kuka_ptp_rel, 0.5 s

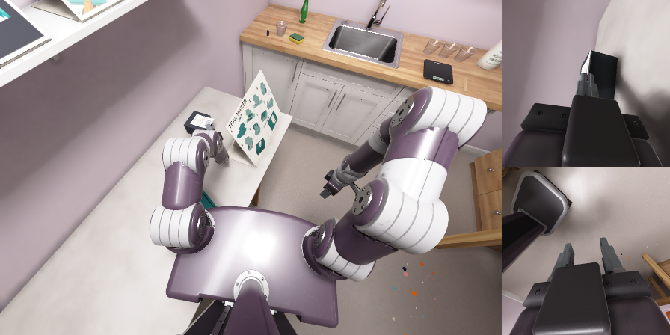R joints 19 16 39 117 -1 6 -69, 315 -272 139, 1 -1 -100, 79 -62 1, 52. L joints 5 70 50 44 29 -72 -92, 622 339 82, 84 53 -9, -3 -12 -99, 0. Torso joints 810. Base. Camera 8 12 846, 46 7 -89, 14 -99 0

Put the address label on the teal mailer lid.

R: PTP_REL {A1 -0.22, A2 0.04, A3 -0.02, A4 -0.07, A5 -0.34, A6 0.08, A7 0.55}
L: PTP_REL {A1 6.45, A2 -23.67, A3 15.18, A4 19.07, A5 -18.66, A6 -8.81, A7 8.77}
L: GRIP(0.0)
